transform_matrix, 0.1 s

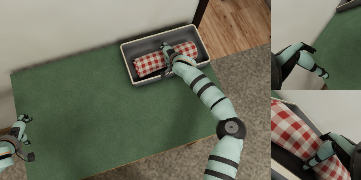R 761 -360 36, 19 1 -98, 98 3 19, 81, tips 13 -12 103, 18 90 104, 3 90 105. L 569 236 133, 8 -2 -100, -97 21 -9, 81, tips 13 8 104, 18 -85 106, 3 -87 105. Camera 304 -101 1041, 32 -8 -94, -28 -96 -1
right matrix: -0.034 0.981 0.189 0.761 0.999 0.033 0.013 -0.360 0.006 0.189 -0.982 0.036; gripper: 0.081; thumb: 0.013 -0.012 0.103; index: 0.018 0.090 0.104; middle: 0.003 0.090 0.105
left matrix: -0.210 -0.974 0.084 0.569 -0.978 0.209 -0.022 0.236 0.003 -0.087 -0.996 0.133; gripper: 0.081; thumb: 0.013 0.008 0.104; index: 0.018 -0.085 0.106; middle: 0.003 -0.087 0.105

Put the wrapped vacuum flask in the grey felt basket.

right matrix: -0.034 0.981 0.189 0.761 0.999 0.033 0.013 -0.360 0.006 0.189 -0.982 0.037; thumb: 0.013 -0.011 0.104
left matrix: -0.210 -0.974 0.084 0.569 -0.978 0.209 -0.022 0.236 0.004 -0.087 -0.996 0.133; index: 0.018 -0.087 0.106
